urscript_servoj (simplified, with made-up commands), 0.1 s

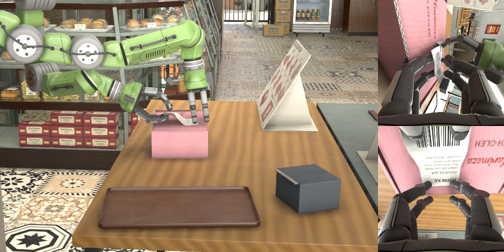R joints -23 45 23 35 138 118 63, 662 42 103, 14 3 -99, -17 99 0, 34, tips 18 -25 147, 18 25 146, -18 26 147, -18 -26 147. L joints -41 -30 57 76 -35 -72 -100, 559 23 121, 91 16 -38, 37 7 93, 17, tips 18 14 147, 18 -19 147, -18 -16 147, -18 14 146. Torso joints 673. Base. Camera 908 -1742 571, -15 95 -27, 99 16 0
right: servoj([-0.4035, 0.7929, 0.4085, 0.6109, 2.4148, 2.0615, 1.1024])
right: rq_move(185)
right: set_thumb([0.018, -0.025, 0.147])
right: set_index([0.018, 0.025, 0.146])
right: set_middle([-0.018, 0.026, 0.147])
right: set_ring([-0.018, -0.026, 0.147])
left: servoj([-0.7123, -0.5313, 1.0034, 1.3294, -0.6168, -1.2538, -1.7488])
left: rq_move(221)
left: set_thumb([0.018, 0.014, 0.147])
left: set_index([0.018, -0.019, 0.147])
left: set_middle([-0.018, -0.016, 0.147])
left: set_ring([-0.018, 0.014, 0.146])
set_torso([0.673])
set_base([0.000, 0.000, 0.0000])

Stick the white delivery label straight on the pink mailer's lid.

right: servoj([-0.4025, 0.7865, 0.4004, 0.6151, 2.4243, 2.0464, 1.1087])
right: rq_move(174)
right: set_thumb([0.018, -0.028, 0.147])
right: set_index([0.018, 0.028, 0.147])
right: set_middle([-0.018, 0.026, 0.146])
left: servoj([-0.7102, -0.5312, 1.0039, 1.3288, -0.6156, -1.2517, -1.7517])
left: rq_move(224)
left: set_index([0.018, -0.017, 0.148])
left: set_middle([-0.018, -0.015, 0.146])
left: set_ring([-0.018, 0.015, 0.146])
set_base([0.000, 0.000, 0.0001])
